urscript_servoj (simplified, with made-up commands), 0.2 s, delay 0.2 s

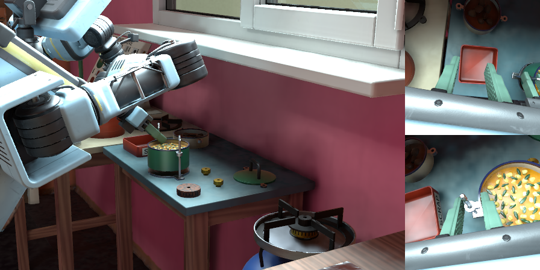R joints 145 5 -107 112 -120 93 121, 528 8 820, 70 -15 -69, -21 -98 0, 27. L joints 133 46 -74 117 76 -89 -123, 560 172 919, 51 -12 -85, -23 -97 -1, 40. Torso joints 235. Base. Camera -342 -1289 1255, 60 76 -26, 79 -62 1
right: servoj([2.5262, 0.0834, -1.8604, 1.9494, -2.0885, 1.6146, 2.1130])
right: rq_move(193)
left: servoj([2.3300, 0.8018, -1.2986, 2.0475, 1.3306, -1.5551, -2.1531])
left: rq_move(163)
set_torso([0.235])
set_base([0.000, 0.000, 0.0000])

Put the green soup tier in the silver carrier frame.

right: servoj([2.5104, 0.0771, -1.8754, 1.9490, -2.1049, 1.6160, 2.1219])
right: rq_move(254)
